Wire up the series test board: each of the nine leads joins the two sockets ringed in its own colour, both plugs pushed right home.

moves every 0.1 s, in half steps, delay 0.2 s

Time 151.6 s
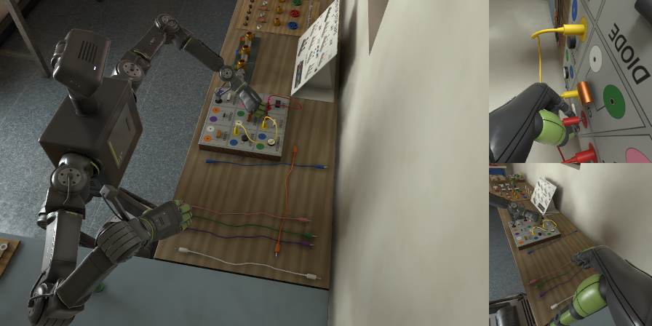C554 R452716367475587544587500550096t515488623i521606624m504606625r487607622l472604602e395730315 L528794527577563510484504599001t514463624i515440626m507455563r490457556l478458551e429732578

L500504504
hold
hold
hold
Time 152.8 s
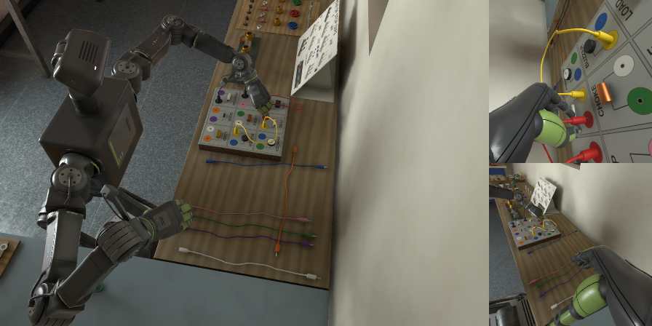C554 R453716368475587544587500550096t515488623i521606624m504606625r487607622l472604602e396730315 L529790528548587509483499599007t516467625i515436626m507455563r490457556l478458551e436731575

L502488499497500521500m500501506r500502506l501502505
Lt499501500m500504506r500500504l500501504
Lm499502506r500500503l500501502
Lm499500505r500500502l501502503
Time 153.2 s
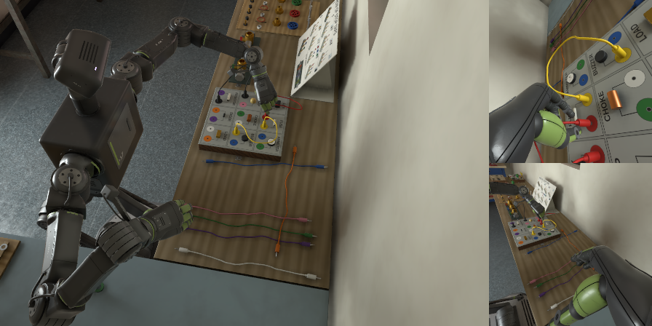C554 R453717367475586544587500550096t515488623i521606624m504606625r487607622l472604602e396730315 L529787527529595505484500599007t516468625i515437625m507456569r490459561l478460555e444730571

Ll501501503
Lr500500502l501501502
Lm500500501r500500502l500500502
L497500499r500500502
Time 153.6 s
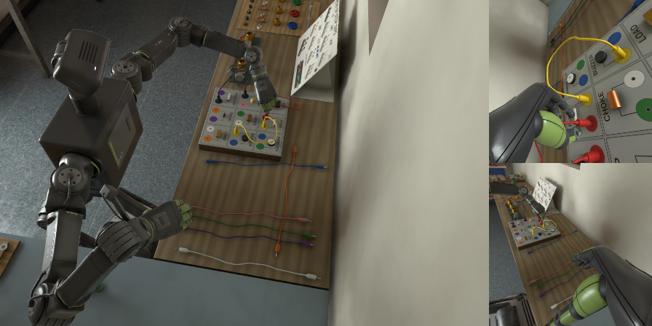C554 R453716367475587544587500550096t515488623i521606624m504606625r487607622l472604602e396730315 L529787527530595505484500599008t515469625i515437625m506457573r490459563l479462558e444730571

Ll500499501
Lr500501501l500499501
hold
hold
L501498502498500508500t500494500i501505500
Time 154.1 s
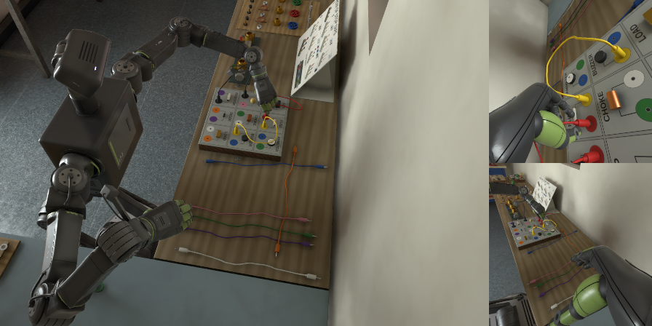C554 R453716367475587544587500550096t515488623i521606624m504606625r487607622l472604602e396730315 L529787527530595505484500599007t515469625i515437625m506457574r490460566l479461560e444730571

L504498502497500514500
L503496501498500508500t500494500i500505500
L498496501499500503500t500498499i500501500
L496498500t501493498i501506498m500500499r500500499l500500499
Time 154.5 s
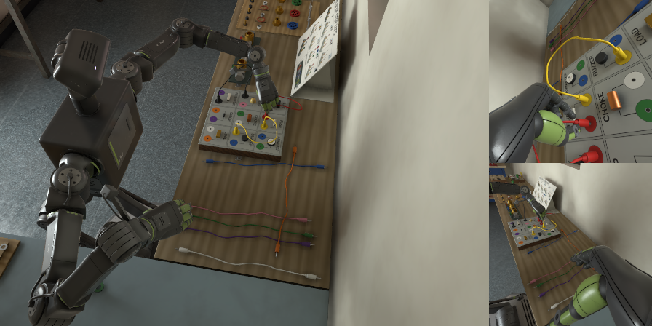C554 R453716367475587544587500550096t515488623i521606624m504606625r487607622l472604602e396730315 L530787527524597503483501599000t515464625i516441625m506457574r490460566l478461560e446730570

L496502500t500499500i500501500m500500501r500500501l501500500
L497506499t501493498i501506498m500500499r500500499l501500499
L497512502t501487495i502513495m500500497r500500497l500500497
L497514502t502483493i503517493l500500497
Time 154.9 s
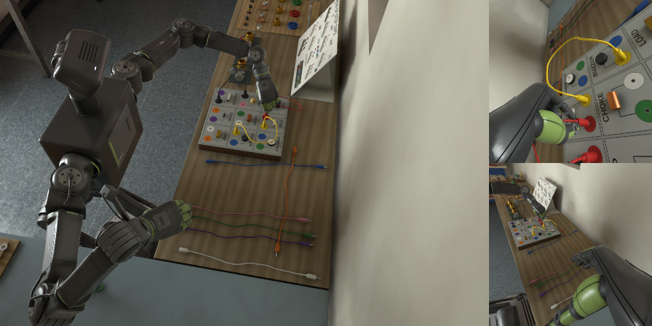C554 R452716367475587544587500550096t515488623i521606624m504606625r487607622l472604602e395730315 L529788527523597503483501599000t515461624i516443625m506457574r490460566l479461559e447730570

L497516502i503517493m500500497r500500497l501500497
L497518502t502484494m500500497r500500497l501499498
L497522502m500500497l501499498
L497528502m500500497r500500497l500500498
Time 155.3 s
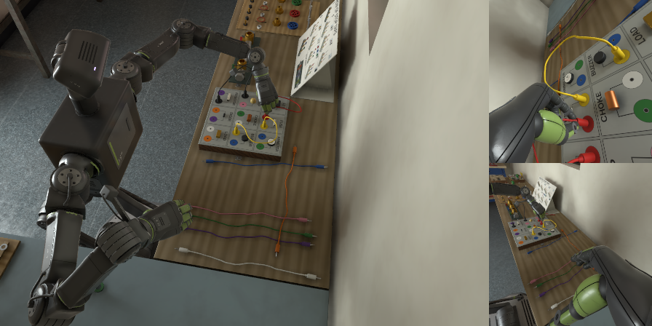C554 R452716367475586544587500550096t515488623i521606624m504606625r487607622l472604602e396730315 L529789527524597503483501599000t515460623i516444625m506456570r490460562l479461556e447731570

L498532504
L498532504m500500497r500499497l500500498
L498528501
Lm500500497l500499498
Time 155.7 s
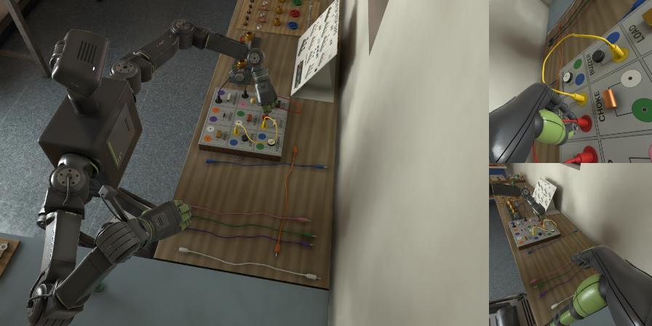C554 R452716367475587544587500550096t515488623i521606624m504606625r487607622l472604602e396730315 L529790527525597503483502599000t514460624i516445624m506456566r491460558l479460553e447732570

Lr499499499
hold
Lm500499499r499499499l500499499
Li503515494
L497518502t503490496i502509496m500500502r500500501l500500501
L497510502t502503500i500497500m500503504r500501504l501502506
L498502501t501512501i498490501m500501506r500501508l501502505
L497492502t501513501i498488501m500500505r500501505l501501506
